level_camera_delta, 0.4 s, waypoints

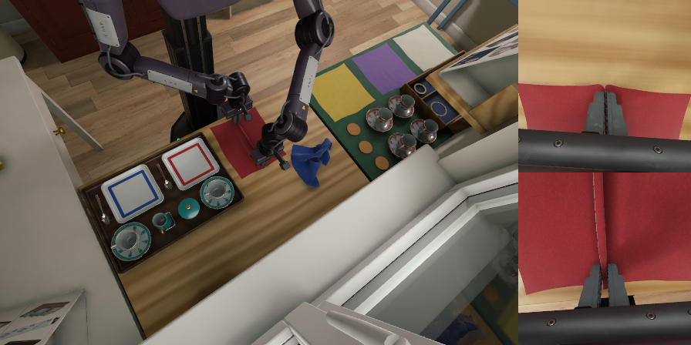R 7 872 554, 0 100 0, -85 0 -52, 8. L 118 872 371, 0 100 0, -85 0 -52, 2. Base. Camera 886, 11 93 35, 99 -12 0

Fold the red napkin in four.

R499498500500500500492 L500499500500500500498 B500500500
